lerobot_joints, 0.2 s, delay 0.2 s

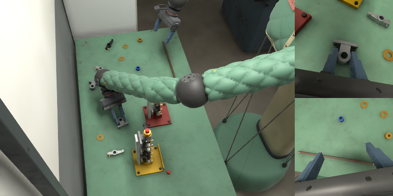R joints 68 78 -99 133 44 -54 -131, 562 -355 941, 40 14 -91, 34 -94 0, 94. L joints 71 -3 -114 45 75 -104 -19, 835 -3 779, -20 69 -69, 96 28 0, 27. Torso joints 821. Base. Camera 856 728 1981, -12 -56 -82, -98 20 0
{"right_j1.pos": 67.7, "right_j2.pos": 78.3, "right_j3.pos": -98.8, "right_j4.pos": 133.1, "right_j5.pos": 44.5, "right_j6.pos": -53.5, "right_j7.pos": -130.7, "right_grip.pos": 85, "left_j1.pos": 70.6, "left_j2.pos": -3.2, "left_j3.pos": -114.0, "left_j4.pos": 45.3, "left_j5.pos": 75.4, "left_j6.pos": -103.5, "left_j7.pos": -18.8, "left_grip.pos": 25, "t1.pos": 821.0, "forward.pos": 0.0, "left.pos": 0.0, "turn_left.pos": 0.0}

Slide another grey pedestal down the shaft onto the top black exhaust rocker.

{"right_j1.pos": 67.6, "right_j2.pos": 78.2, "right_j3.pos": -98.9, "right_j4.pos": 133.1, "right_j5.pos": 44.3, "right_j6.pos": -53.5, "right_j7.pos": -130.6, "right_grip.pos": 85, "left_j1.pos": 72.3, "left_j2.pos": -2.2, "left_j3.pos": -114.0, "left_j4.pos": 48.2, "left_j5.pos": 76.5, "left_j6.pos": -104.1, "left_j7.pos": -18.2, "left_grip.pos": 17, "t1.pos": 822.4, "forward.pos": 0.0, "left.pos": 0.0, "turn_left.pos": 0.0}
